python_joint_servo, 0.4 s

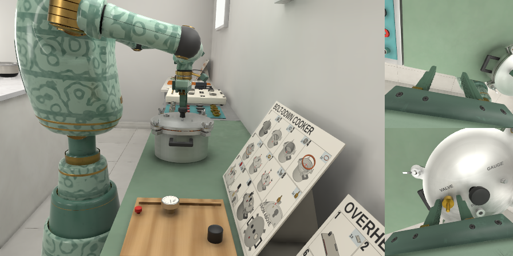R joints 82 1 -98 88 108 -98 135, 385 66 171, 1 0 -100, -28 -96 0, 36. L joints 63 64 -58 113 122 -122 -100, 411 329 254, 0 0 -100, -13 -99 0, 60. Torso joints 414. Base. Camera 242 -1114 422, 15 95 -27, 99 -14 4
right.servo_j([1.436, 0.014, -1.711, 1.537, 1.887, -1.713, 2.362])
right.gripper.move(0.036)
left.servo_j([1.104, 1.115, -1.019, 1.979, 2.122, -2.132, -1.747])
left.gripper.move(0.060)
torso.move(0.414)
base.move(0.000, 0.000, 0.000)

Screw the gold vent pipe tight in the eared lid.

right.servo_j([1.401, 0.018, -1.676, 1.536, 1.870, -1.754, 2.064])
left.servo_j([1.101, 1.114, -1.019, 1.978, 2.119, -2.130, -1.749])
torso.move(0.415)
